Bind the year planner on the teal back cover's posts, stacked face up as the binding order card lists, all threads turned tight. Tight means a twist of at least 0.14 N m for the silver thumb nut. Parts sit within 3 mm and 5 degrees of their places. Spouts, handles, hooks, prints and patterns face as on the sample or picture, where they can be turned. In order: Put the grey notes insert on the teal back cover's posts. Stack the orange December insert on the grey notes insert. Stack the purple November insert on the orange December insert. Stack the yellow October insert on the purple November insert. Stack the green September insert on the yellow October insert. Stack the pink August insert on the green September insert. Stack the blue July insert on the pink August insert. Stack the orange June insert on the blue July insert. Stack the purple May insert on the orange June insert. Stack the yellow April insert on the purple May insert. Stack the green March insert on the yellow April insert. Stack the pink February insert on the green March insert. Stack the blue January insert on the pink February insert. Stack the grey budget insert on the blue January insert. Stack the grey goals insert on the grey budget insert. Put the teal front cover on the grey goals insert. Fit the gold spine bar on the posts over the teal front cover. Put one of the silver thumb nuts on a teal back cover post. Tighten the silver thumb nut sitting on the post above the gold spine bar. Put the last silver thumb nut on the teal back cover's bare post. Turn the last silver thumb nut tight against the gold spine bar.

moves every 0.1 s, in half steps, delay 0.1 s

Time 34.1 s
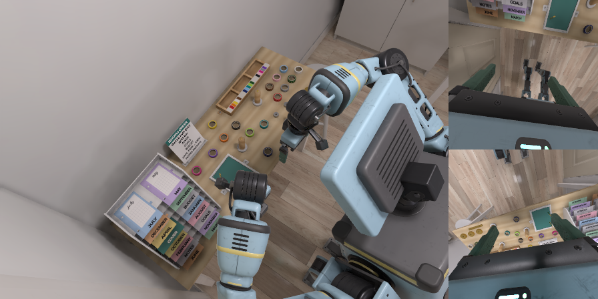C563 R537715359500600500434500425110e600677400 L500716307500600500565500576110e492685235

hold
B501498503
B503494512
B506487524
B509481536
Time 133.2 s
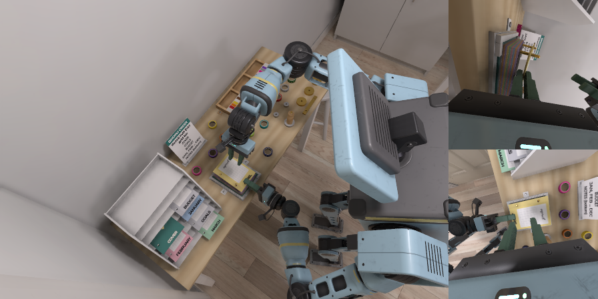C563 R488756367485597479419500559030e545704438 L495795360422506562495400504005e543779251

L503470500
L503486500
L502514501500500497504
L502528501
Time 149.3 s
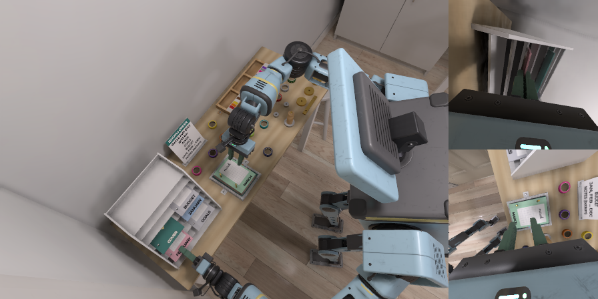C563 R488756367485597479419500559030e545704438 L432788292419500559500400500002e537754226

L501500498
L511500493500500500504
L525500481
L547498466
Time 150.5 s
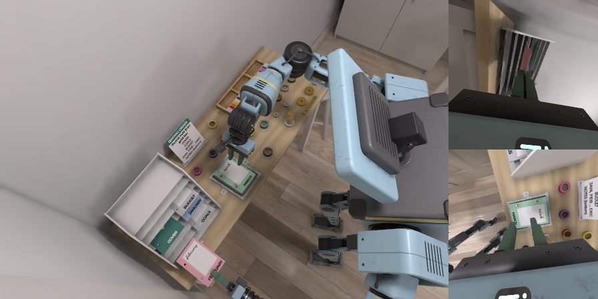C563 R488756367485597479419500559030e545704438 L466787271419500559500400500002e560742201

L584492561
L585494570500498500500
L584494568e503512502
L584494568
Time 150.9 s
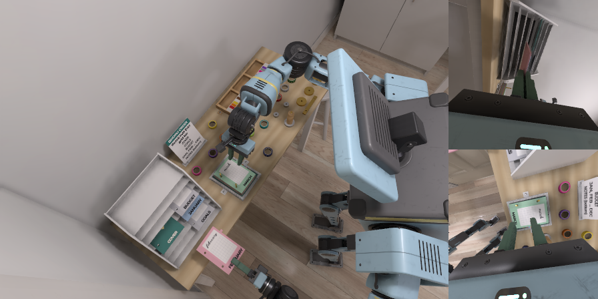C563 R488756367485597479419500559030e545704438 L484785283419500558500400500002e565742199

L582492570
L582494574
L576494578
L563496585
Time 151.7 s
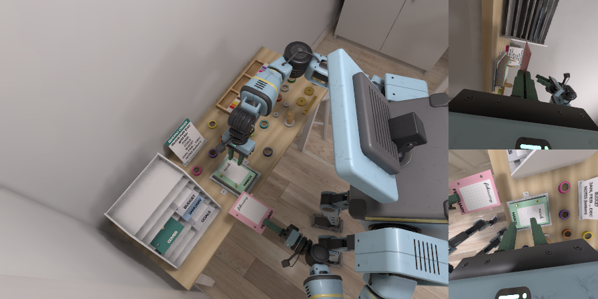C563 R488756367485597479419500559030e545704438 L512784319419500558500400500002e562765213

L461504602
L453504598
L452506597e454532594
L456506592e458522589
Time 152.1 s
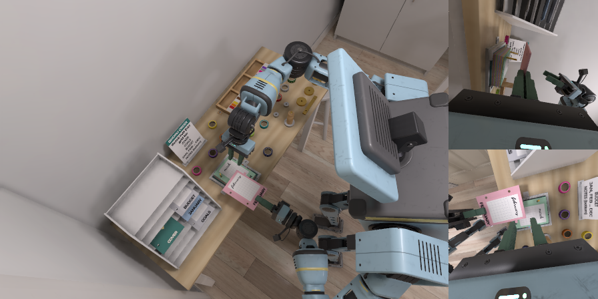C563 R488756367485597479419500559030e545704438 L505785341419499559501400500002e554778233

L459506582e465514580
L471504559
L482502536
L490504515
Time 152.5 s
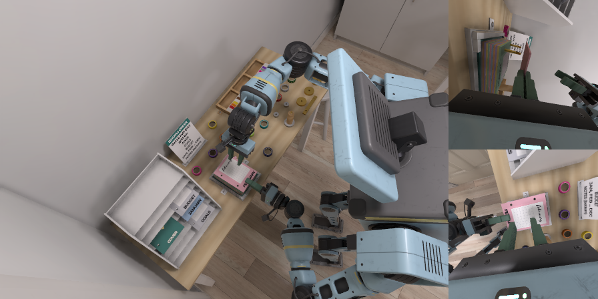C563 R488756367485597479419500559030e545704438 L496786359419499559501400500002e546781250

L498506503
L501506498
hold
hold
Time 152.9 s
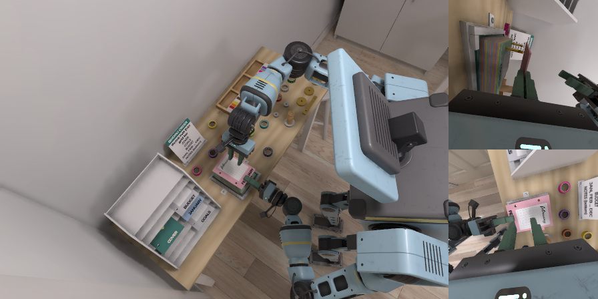C563 R488756367485597479419500559030e545704438 L495787361419499559501400500002e546782252

hold
L501502498501506498500
L501506498501510498500
L501514498
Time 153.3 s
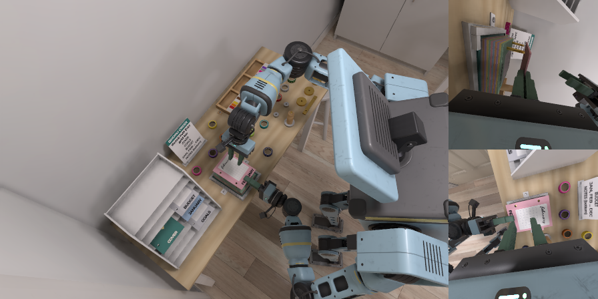C563 R488756367485597479419500559030e545704438 L495787361421500561500400499002e546781252

L500520500
L500524503495500496500
L502528501491500488500
L502526501491500485504
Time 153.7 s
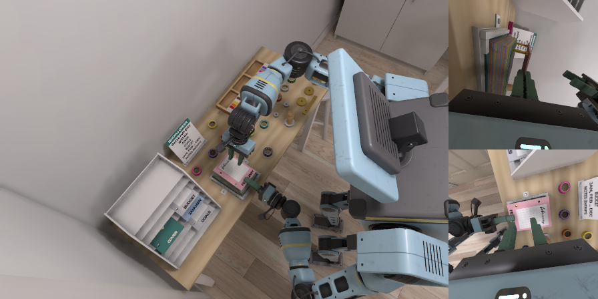C563 R488756367485597479419500559030e545704438 L495790361421500562500400501003e547782251

L502522501493502487504
L502518501495502491504
hold
L502510501498500493504
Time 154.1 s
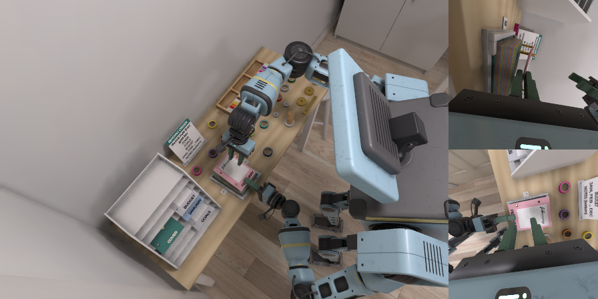C563 R488756367485597479419500559030e545704438 L495793361422505562496400504006e546781251

hold
hold
hold
L501492498
L501480498
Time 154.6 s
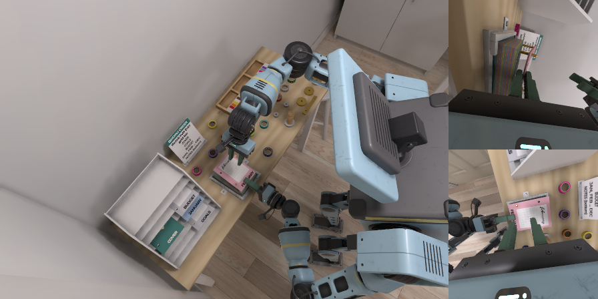C563 R488756367485597479419500559030e545704438 L495793361422506562496400504006e546781251

L500492500
L500514500
L500522500500500497504
L500520500498500496504
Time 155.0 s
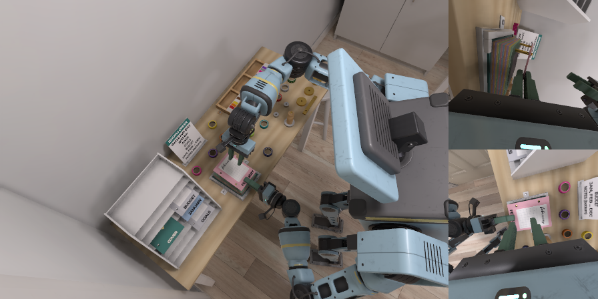C563 R488756367485597479419500559030e545704438 L495791360422507562495400504005e545781250

L500516500
L500512500498500493504
hold
L500506500499500494504
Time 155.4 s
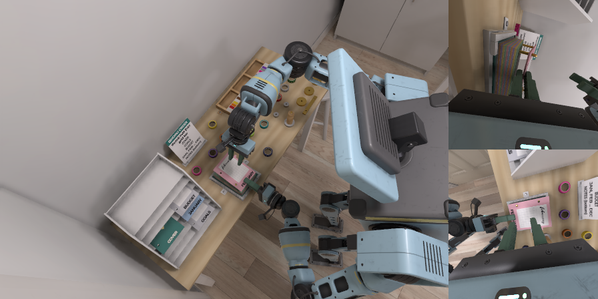C563 R488756367485597479419500559030e545704438 L495793361422506562495400504006e546781251

hold
hold
L500492497
L500480497e484486495
L498492499
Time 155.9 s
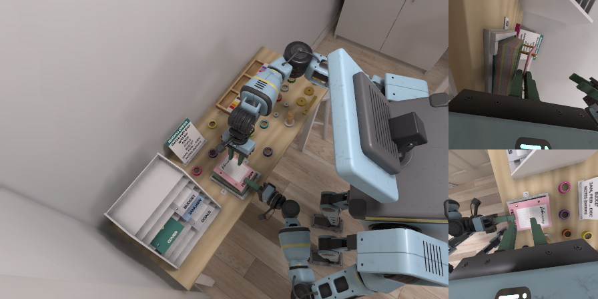C563 R488756367485597479419500559030e545704438 L495792360422507562494400504006e546781250

L498512499498500499504
L500522500
L500520500
L500516500
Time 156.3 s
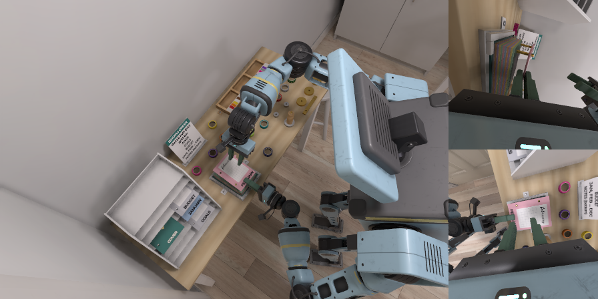C563 R488756367485597479419500559030e545704438 L495792360422506562495400504005e545780250

L500510500499500494504
hold
hold
hold
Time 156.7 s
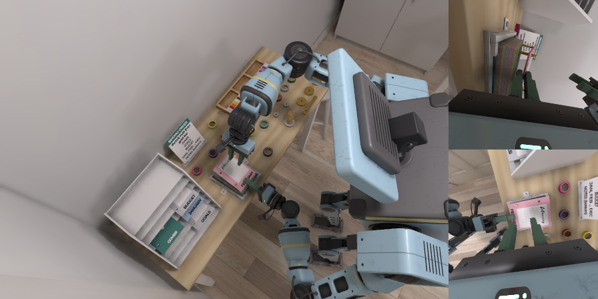C563 R488756367485597479419500559030e545704438 L495793360422506562495400504006e546781250

L502502501500500497504
hold
hold
hold
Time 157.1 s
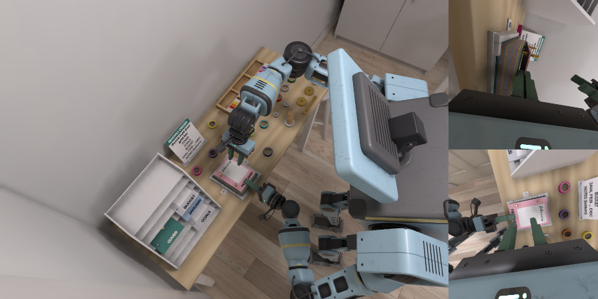C563 R488756367485597479419500559030e545704438 L495794360422508562493400504002e546781250

L500500500500502500510
L500500500500502500507
hold
hold
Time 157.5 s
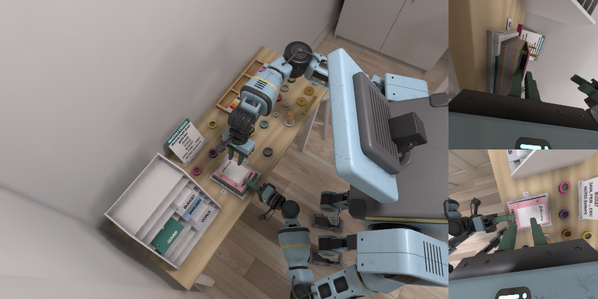C563 R488756367485597479419500559030e545704438 L495794360422508562493400504008e545781250

L505500497
L513500490
L526500477
L536498464
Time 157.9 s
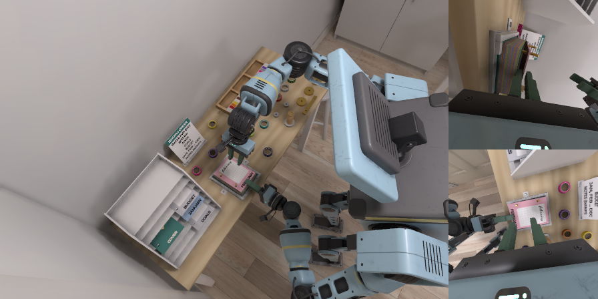C563 R488756367485597479419500559030e545704438 L497794359422508562493400504008e546781249

L523492457
L492484455
L459476452500498503505
L434470448502498504500e479460458
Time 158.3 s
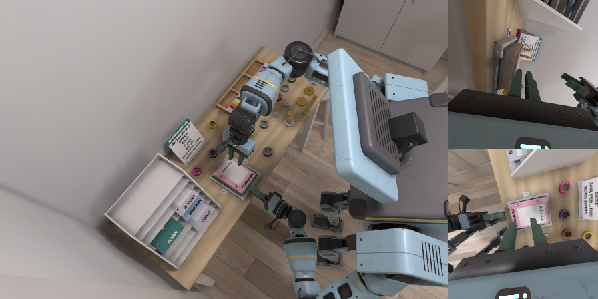C563 R488756367485597479419500559030e545704438 L499791350422508562493400504010e549779241

L422466447502498504500e477454459
L418464443502498504500e480456461
L418464443503498505500e486460463
L418464443503496505500
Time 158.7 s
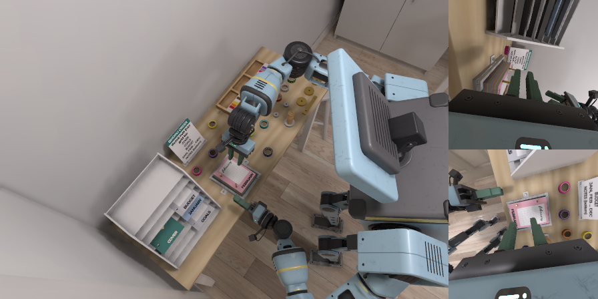C563 R488756367485597479419500559030e545704438 L484785339421505561496400503013e545770232

L416464444
L415466446503498502500
L416468452503498505500
L420476463
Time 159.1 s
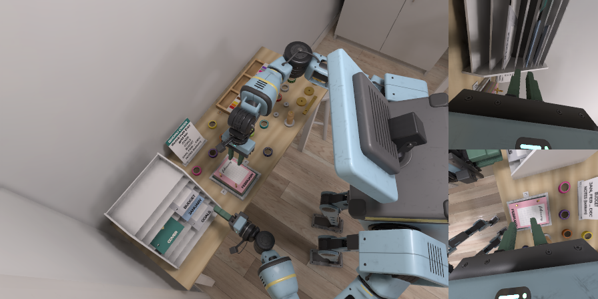C563 R488756367485597479419500559030e545704438 L464776326420501559499400500013e542762226

L432484477
L452492490
L474498497
hold
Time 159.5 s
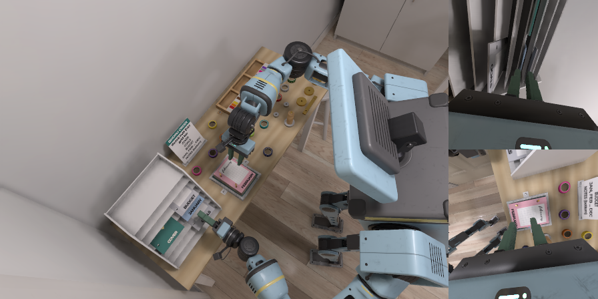C563 R488756367485597479419500559030e545704438 L452773321419500559500400500013e540760227

hold
hold
hold
L487506510
L475510519
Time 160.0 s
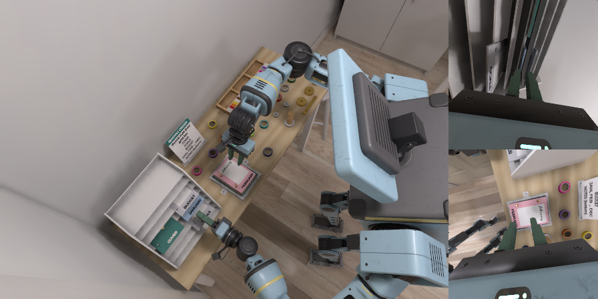C563 R488756367485597479419500559030e545704438 L450773321419500559500400500013e539760227

L470506522
L471500521
L482498514
hold
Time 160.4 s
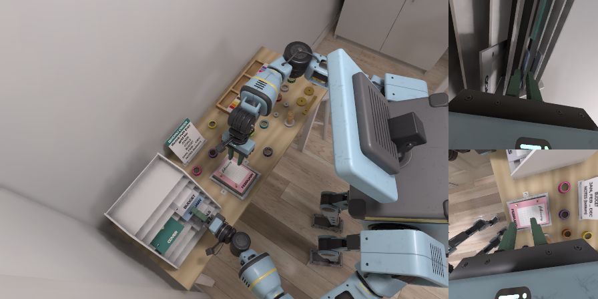C563 R488756367485597479419500559030e545704438 L444774326419500559500400500013e536762233

hold
L501500498500500500496
hold
L500500500500500500496
L500500500500500500497
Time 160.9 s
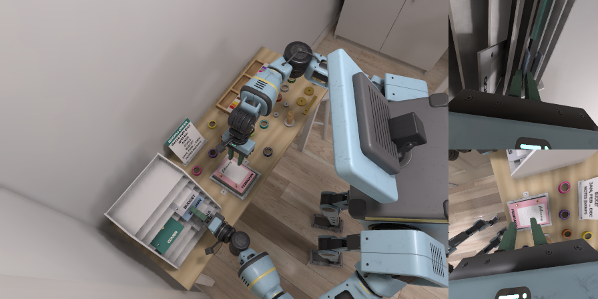C563 R488756367485597479419500559030e545704438 L444774326419500559500400500008e535762234

hold
L500500500500500500497
hold
hold
